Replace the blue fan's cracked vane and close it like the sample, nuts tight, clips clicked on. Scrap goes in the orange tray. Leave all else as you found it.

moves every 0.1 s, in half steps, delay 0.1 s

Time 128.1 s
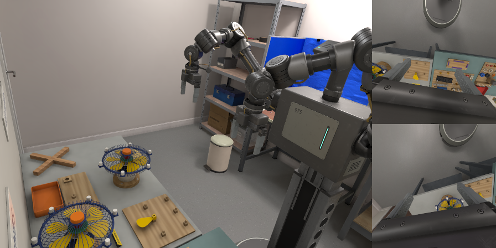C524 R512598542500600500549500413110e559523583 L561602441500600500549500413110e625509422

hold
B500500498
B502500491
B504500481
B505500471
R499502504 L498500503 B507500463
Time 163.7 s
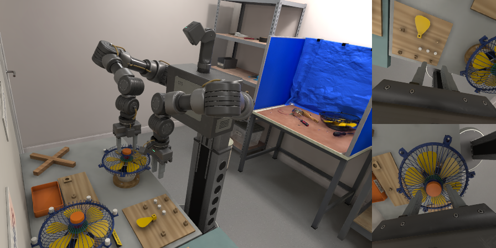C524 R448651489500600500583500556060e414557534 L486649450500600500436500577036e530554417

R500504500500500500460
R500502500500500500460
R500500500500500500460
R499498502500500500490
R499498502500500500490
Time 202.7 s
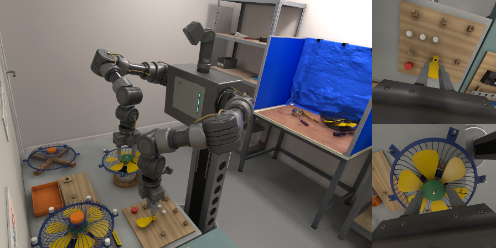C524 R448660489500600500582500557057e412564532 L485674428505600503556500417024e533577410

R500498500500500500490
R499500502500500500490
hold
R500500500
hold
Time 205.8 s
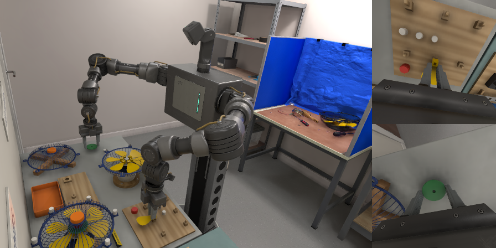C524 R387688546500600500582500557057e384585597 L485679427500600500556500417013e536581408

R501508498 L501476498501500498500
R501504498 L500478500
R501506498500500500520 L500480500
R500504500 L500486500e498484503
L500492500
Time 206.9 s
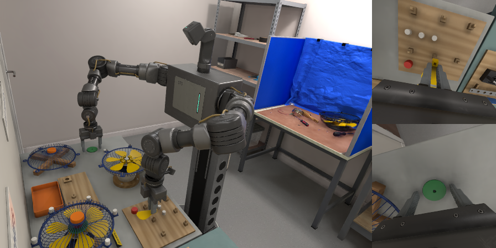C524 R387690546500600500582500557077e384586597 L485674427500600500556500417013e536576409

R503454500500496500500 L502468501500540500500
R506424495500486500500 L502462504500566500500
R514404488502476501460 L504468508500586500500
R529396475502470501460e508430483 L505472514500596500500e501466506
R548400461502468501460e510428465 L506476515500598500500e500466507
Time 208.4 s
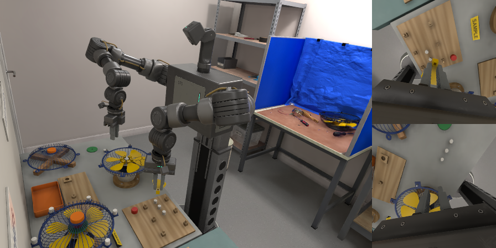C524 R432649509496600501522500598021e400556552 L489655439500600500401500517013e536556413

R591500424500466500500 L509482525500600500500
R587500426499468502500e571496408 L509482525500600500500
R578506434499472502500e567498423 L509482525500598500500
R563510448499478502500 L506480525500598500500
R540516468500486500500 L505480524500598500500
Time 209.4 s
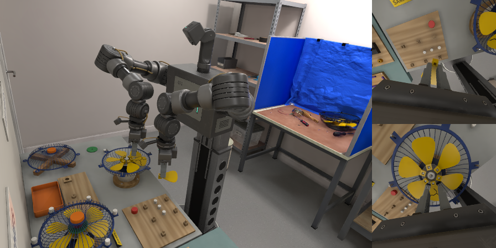C524 R456653490495600500492500600021e419559528 L492648449500600500492500600013e535548417

hold
hold
hold
R502516501
R502530501
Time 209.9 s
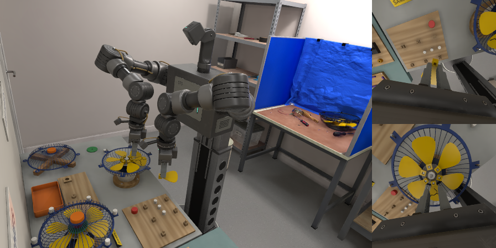C524 R456655490495600500492500600021e419559528 L492648449500600500492500600013e535548417

R503534500
R500528500
R500518500
R499508502
R499504502
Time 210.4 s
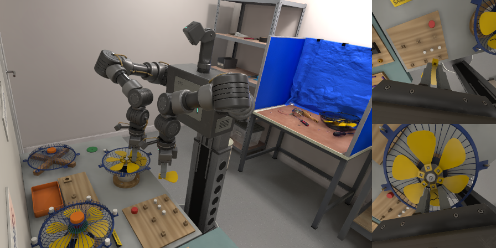C524 R456660490495600500492500600021e419564526 L492648448500600500492500600013e535548417

R500504500
hold
hold
R499500502500500500479
hold
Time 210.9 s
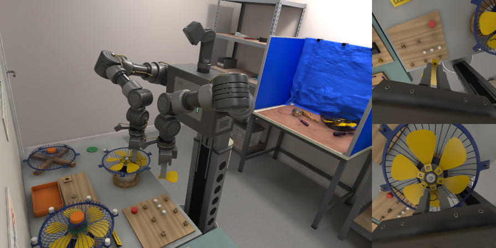C524 R456661490495600500492500600021e418564526 L492648448500600500492500600013e535549417

hold
hold
hold
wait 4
R500498500501500496500
R500498500500500493500
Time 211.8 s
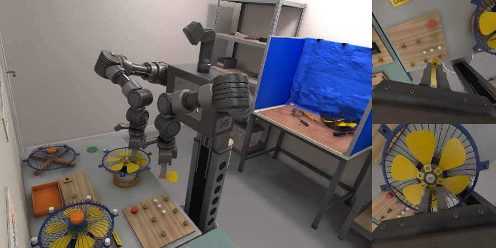C524 R456661490496600500492500600013e418565526 L492648448500600500492500600013e535549417

R500498500502500491500
R500498500500500493500
R500494500
R502490501
R502486501
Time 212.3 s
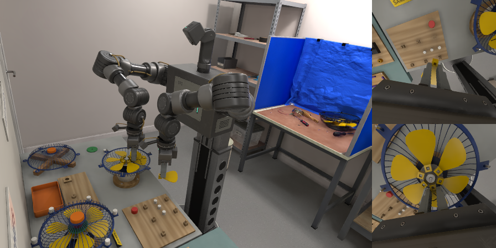C524 R456660490501600500492500600013e416565528 L492648448500600500492500600013e535549417

R500482500
R500478500499500502500
R500476500
R500478500
R500480500502500501500
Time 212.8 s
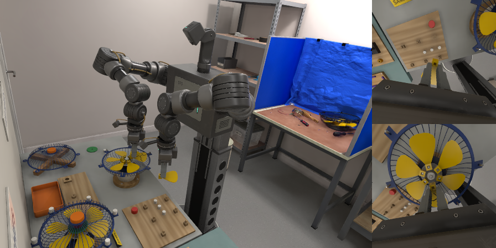C524 R456654490500600500492500600013e416561529 L492648448500600500492500600013e535549417

R500486500
R500492500
hold
R500498500
hold
R502498501
hold
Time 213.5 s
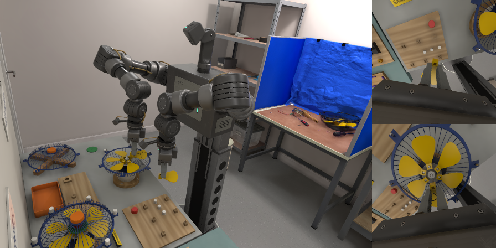C524 R456652490500600500492500600013e417559530 L492648448500600500492500600013e535549417

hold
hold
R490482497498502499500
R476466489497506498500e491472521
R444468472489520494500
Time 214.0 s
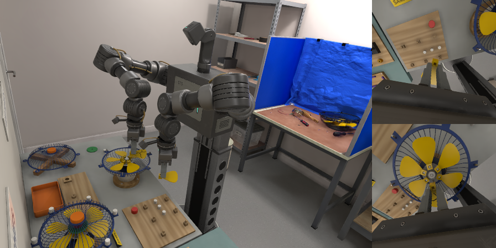C524 R453648488501600498495502600013e416557532 L492648448500600500492500600013e535548417

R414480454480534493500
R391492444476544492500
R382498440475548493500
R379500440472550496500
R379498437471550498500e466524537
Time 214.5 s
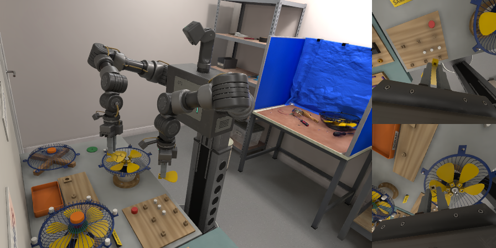C524 R428647475503598479531519593010e404561544 L492648448500600500492500600013e535548417

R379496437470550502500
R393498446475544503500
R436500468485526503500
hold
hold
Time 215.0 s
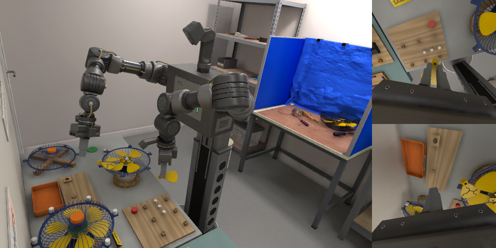C524 R407646464494593464555533577000e400566548 L492648448500600500492500600013e535548417

hold
R517502518502492507526
R530508536503482515500
R544510551504474521500
R552512560503470525500
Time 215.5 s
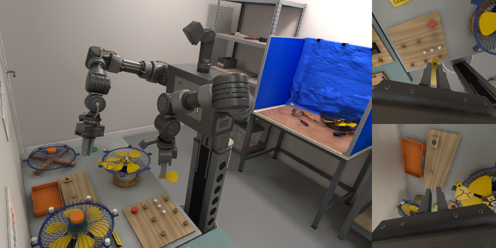C524 R413647470489593464544536582026e399564549 L492648448500600500492500600013e535548417

R555514560502470527500
R551520552501472526500e506488495
R532522530498478519500
R513524510500484513500
R501518498500492507500
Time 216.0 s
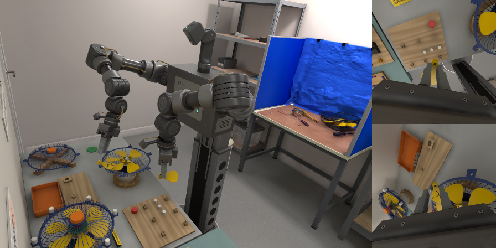C524 R423652481480590461517543589026e400563549 L492648448500600500492500600013e535548417

R500510497500496503500
hold
hold
hold
R488506499502502497492
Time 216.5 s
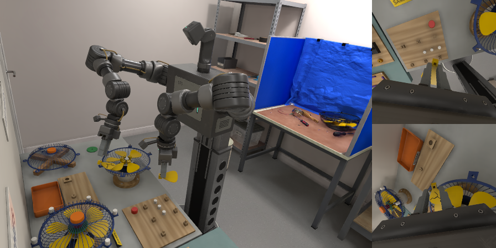C524 R422653480479590461515543589026e400564548 L492648448500600500492500600013e535548417

R477512497506502495500
R478516496
R489516494
R496514495
R500510497
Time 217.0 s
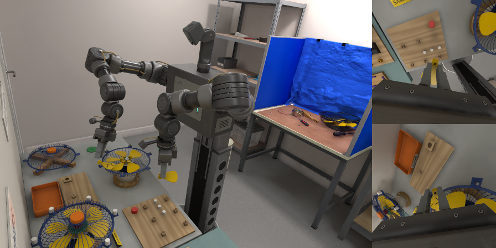C524 R419657479481591463517540590018e399567548 L492648448500600500492500600013e535548417

R500508497
R498510496
R498508496
R497508498
R500506497
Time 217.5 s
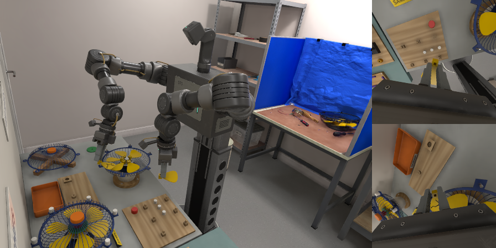C524 R418659478481591463517540590018e399569548 L492648448500600500492500600013e535548417

R500506497
hold
hold
hold
R500500500501500498482
hold
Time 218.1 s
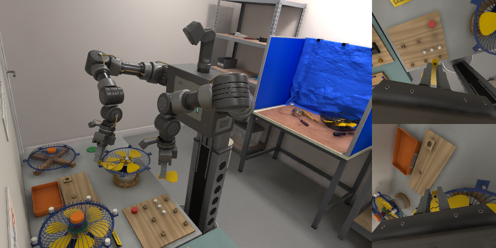C524 R418660478481591463517540590018e399570547 L492648448500600500492500600013e535548417

hold
hold
hold
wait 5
R500496503499506502500
R502494504499512502500
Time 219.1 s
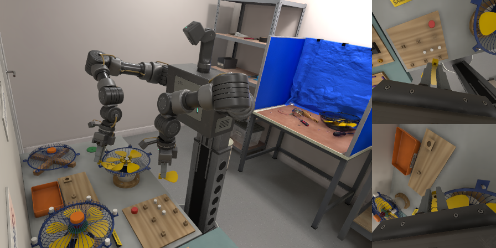C524 R418660478481591464518539590013e399569547 L492648448500600500492500600013e535548417

R505490504500518500500
R506488505500522500500
R506484502500520500500
R504478501501512498500
R497466498508488499500e506466505
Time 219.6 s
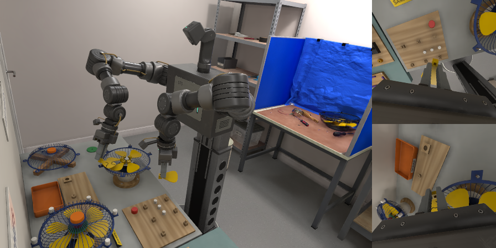C524 R419656478476591468531539587013e402566544 L492648448500600500492500600013e535548417

R489460491518462499500
R474470478527434501500
R461486465533418503500
R452500458534410508500
R447504457532408514500e549484442
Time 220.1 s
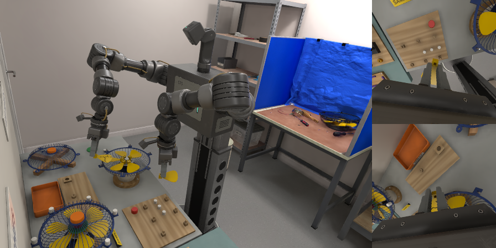C524 R411651471489598482471514595013e406561541 L492648448500600500492500600013e535548417

R446506459530406520500
R444504457528406526500
R446504456522408530500e551520441
R443506453517408533500e531536456
R441508452512406537500e511540476
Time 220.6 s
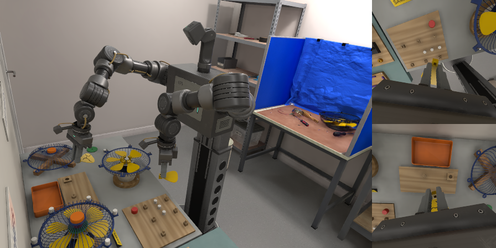C524 R397652460476596489411483543013e419563526 L492648448500600500492500600013e535548417

R439508451506408538500e499528492
R442508448499408537500e483520509
R445510447494408538500e466520524
R449518448488410536500e446538541
R455532450486418532500e439562547
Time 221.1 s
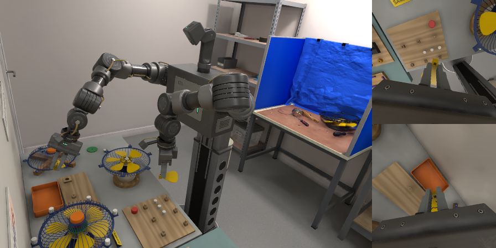C524 R384655447465587465413456477013e414570528 L492648448500600500492500600013e535548417

R462556464488448519500e457578530
R474572478494480508500e486578505
R490568490
R501550496
R502526501
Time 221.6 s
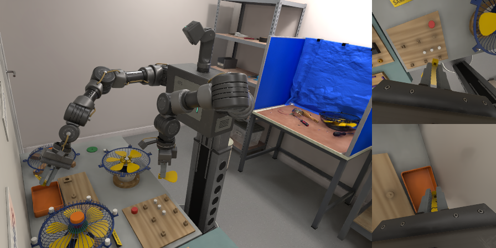C524 R379669441467582453425447460013e410586530 L492648448500600500492500600013e535548417

R500512503
hold
hold
hold
hold
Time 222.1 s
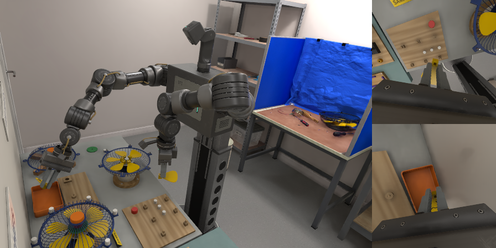C524 R379671442467582453425447460013e410587530 L492648448500600500492500600013e535548417

R500502500500498500500
R502508501503498500500
R502512501506498499500
R504514498507498498500
R504512498507498498500
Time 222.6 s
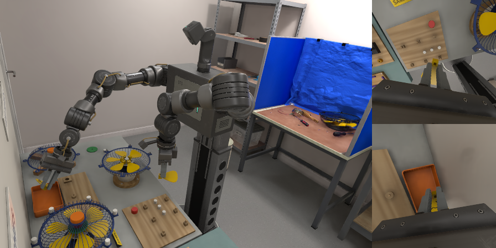C524 R379673441469584455425450457013e412588528 L492648448500600500492500600013e535548417

R503512500507498498500
R503512500507496498500
R503512500507496498500
R503512500506498499500
R504512498506498499500
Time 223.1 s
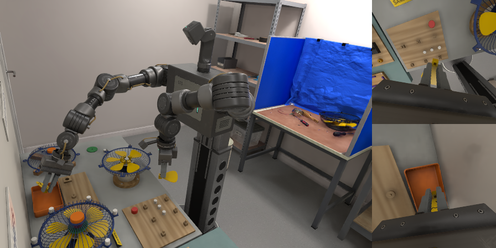C524 R380676441472587459425453453013e415591525 L492648448500600500492500600013e535548417

R503514500507498498500
R501512498507498498500
R501512498506498499500
R503512500506498499500
R503514500507496498500
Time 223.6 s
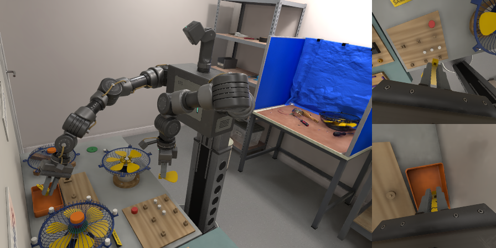C524 R380679441473589463426457449013e421595521 L492648448500600500492500600013e535548417

R503512500507496498500
R503512500506498499500e531532479
R503512500506498499500e539536479
R503510500504498498500e535530481
R501502498e519514492
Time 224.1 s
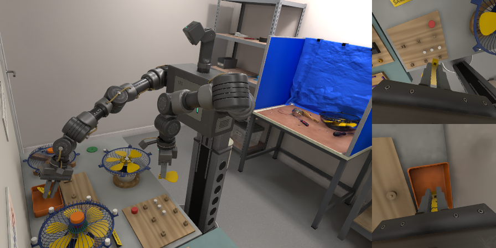C524 R381682441476591467426461445013e429602516 L492648448500600500492500600013e535548417

Re505504496
hold
hold
R500500500500500500510 L483500519
R500500500500500500508 L466500542
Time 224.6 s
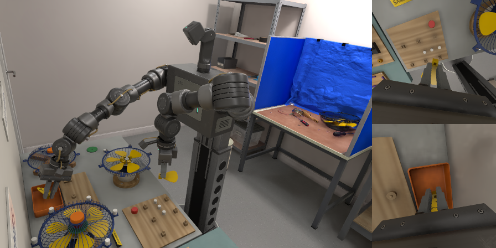C524 R381682440476591467426461445013e430603516 L491648449500600500492500600013e534548417

L441502571
R498494503 L425502588
R498474503 L413500600e391496573
R498454509 L413500600e396498579
R501452531 L423502590e413502574
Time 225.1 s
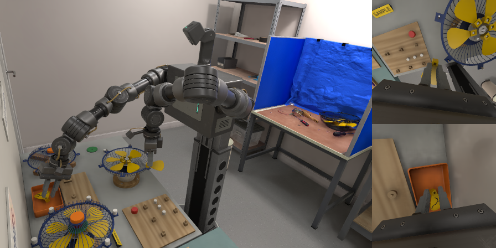C524 R381678441476591467426461445021e425598518 L472648471501600500492500600013e509548432

R505458556e398440578 L436504577
R504464574e398454590 L442504569
R504474596501500498500 L447514563
R507492619501508498500 L453528555
R504498619504540495500 L469534534
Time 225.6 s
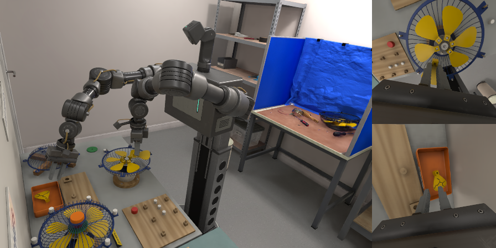C524 R382670462475591468426461446021e401586542 L457652488501600500492500600013e493552448

R503504608507576490540 L489532514
R504504596509594489540 L501522498
R508504594510600487540e501488498 Le500510497
R507504596505600486537e503466500
R506502600503600487500e503452500
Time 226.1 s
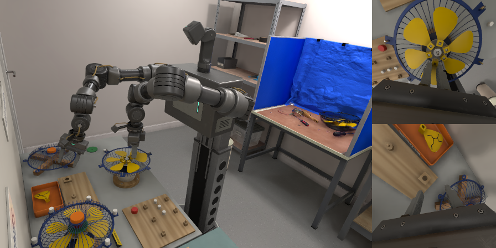C524 R383671487469595494405470511068e397583547 L456657489500600500492500600013e491556449

R506502603501602486500e496450515
R507500599498600486500e489458527
R510504596498600486500e481480541
R511502594497600488500e476484555
R511502591493600490500e470492572
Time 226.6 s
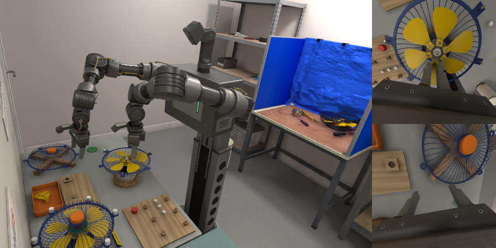C524 R385671511485598512446481582076e394574556 L456656489500600500492500600013e491556449

R509502590490598493500e465500592
R509502590489598494500e465508604
R509502587489598494500e474498603
R510502586488600496500e478500614
R508506582487598500500e484508616
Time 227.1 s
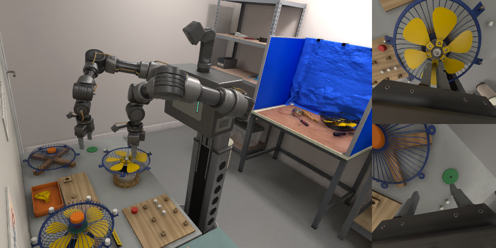C524 R387671536500600507536493593076e386574581 L456656490500600500492500600013e491556449

R506520575489596501500
R504532564490588503500
R501538538493568502500
R500534513496542502500 L500500500
R501522498499520502500
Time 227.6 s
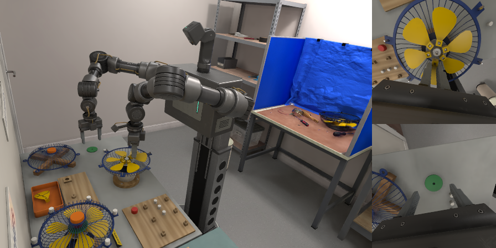C524 R387679547501600500582499557076e384581600 L456656490500600500492500600013e491556449

hold
R501502498
hold
hold
hold
